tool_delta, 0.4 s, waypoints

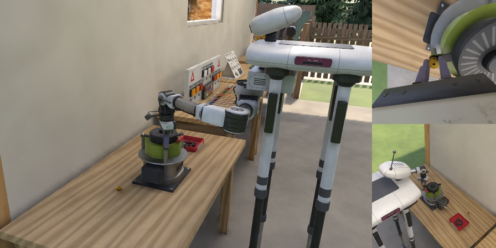R -73 619 1460, -1 100 0, -22 -1 97, 23. Base. Camera 850, 1 33 94, 100 -3 0

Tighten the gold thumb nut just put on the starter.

R500499500501500612489 B500500500
